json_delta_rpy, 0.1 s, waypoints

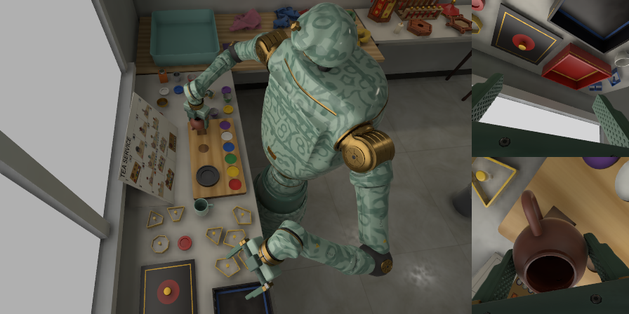R 306 -374 96, 0 -1 -100, -56 83 -1, 79. L 466 331 270, 64 0 -77, -1 100 0, 110. Base. Camera 559 407 1095, -28 -45 -85, -89 46 4

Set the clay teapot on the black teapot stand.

{"right": {"position": {"x": 24.3, "y": 78.8, "z": -2.2}, "rotation": {"roll": 0.6, "pitch": -0.2, "yaw": 10.7}, "grip": 0.65}, "left": {"position": {"x": 0.5, "y": 0.1, "z": 1.0}, "rotation": {"roll": 0.0, "pitch": -0.1, "yaw": 0.0}}, "base": {"forward": 0.3, "left": 0.0, "turn_left": 0.0}}
